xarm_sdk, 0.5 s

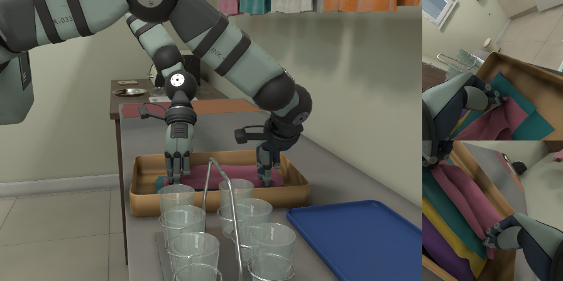R 574 -208 27, 0 -1 -100, 20 98 -1, 0, tips 13 32 106, 20 42 105, 6 42 107, -8 34 55. L 398 -151 26, -1 -1 -100, 27 96 -2, 0, tips 12 -32 105, 19 -35 103, 5 -41 107, -8 -34 54. Base. Camera 245 -889 342, 29 91 -29, 95 -30 0
right.set_servo_cartesian([573.6, -208.2, 27.3, -179.7, 0.0, 168.4])
right.set_gripper_position(0)
right.move_thumb(13.0, 32.4, 106.1)
right.move_index(20.5, 41.6, 105.4)
right.move_middle(5.7, 41.6, 107.2)
right.move_ring(-8.4, 33.9, 55.3)
left.set_servo_cartesian([398.0, -151.1, 25.6, -179.1, -0.3, 164.3])
left.set_gripper_position(0)
left.move_thumb(11.7, -32.4, 105.3)
left.move_index(18.8, -34.8, 102.9)
left.move_middle(5.3, -41.0, 106.7)
left.move_ring(-8.0, -33.9, 53.8)
base.move(0.0, 0.0, 0.0)

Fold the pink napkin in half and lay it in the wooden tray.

right.set_servo_cartesian([573.7, -208.1, 27.2, -179.7, 0.0, 168.3])
right.move_thumb(17.0, 70.4, 87.1)
right.move_index(14.5, 25.6, 97.4)
right.move_middle(2.7, 23.6, 95.2)
right.move_ring(-8.4, 34.0, 50.8)
left.set_servo_cartesian([397.8, -151.2, 26.0, -179.1, -0.3, 164.3])
left.move_thumb(17.1, -66.6, 86.9)
left.move_index(14.3, -24.9, 97.5)
left.move_middle(2.9, -23.2, 95.0)
left.move_ring(-8.0, -33.9, 50.3)
base.move(0.0, 0.1, 0.0)
